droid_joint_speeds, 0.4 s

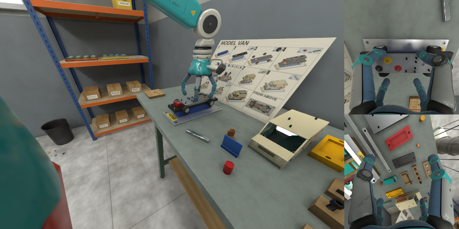R joints 77 76 -53 126 106 -98 -21, 354 -276 254, 0 0 -100, 0 100 0, 126, tips 0 -73 123, 72 0 123, 0 72 123, -72 0 123. L joints 92 52 -106 81 -73 63 -113, 531 269 81, 0 0 -100, -90 -43 0, 82, tips 0 47 123, 48 0 123, 0 -48 123, -48 0 123. Torso joints 487. Base. Head 42 32. Camera 144 59 252, 63 56 -53, 66 -75 0

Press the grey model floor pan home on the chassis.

[0.00, 0.00, 0.00, 0.00, 0.00, 0.00, 0.00, 0.00, 0.000, 0.000, 0.000, 0.000, 0.000, 0.000, 0.000, 0.000, 0.000, 0.000, 0.000, 0.000, 0.00, 0.00, 0.00, 0.00, 0.00, 0.00, 0.00, 0.59, 0.000, -0.031, 0.000, -0.031, 0.000, 0.000, 0.000, 0.030, 0.000, 0.031, 0.000, 0.000, 0.000, 0.000, 0.000, 0.000, 0.00, 0.00]
